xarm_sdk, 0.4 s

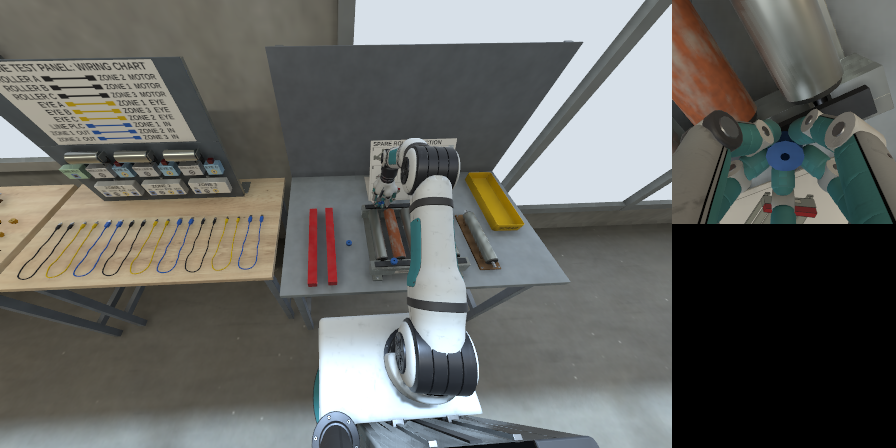R 718 -73 99, 0 0 -100, 99 15 0, 20, tips 0 -18 147, 18 -5 147, 11 15 147, -11 14 147, -17 -5 146. Base. Camera 18 181 886, 60 -3 -80, -6 -100 0
arm.set_servo_cartesian([717.7, -72.5, 99.3, 179.7, 0.1, 98.4])
arm.set_gripper_position(110)
arm.move_thumb(0.0, -17.7, 146.8)
arm.move_index(18.1, -5.3, 147.0)
arm.move_middle(10.9, 15.3, 147.3)
arm.move_ring(-11.2, 14.2, 146.9)
arm.move_little(-16.5, -5.2, 146.0)
base.move(0.0, 0.0, 0.0)

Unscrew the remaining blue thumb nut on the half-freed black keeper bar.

arm.set_servo_cartesian([717.3, -71.3, 99.7, 179.8, 0.1, 148.5])
arm.set_gripper_position(29)
arm.move_thumb(0.0, -0.5, 137.1)
arm.move_index(-6.7, 0.3, 132.0)
arm.move_middle(-3.5, -5.6, 132.1)
arm.move_ring(6.6, -3.0, 131.9)
arm.move_little(3.7, 2.4, 132.9)
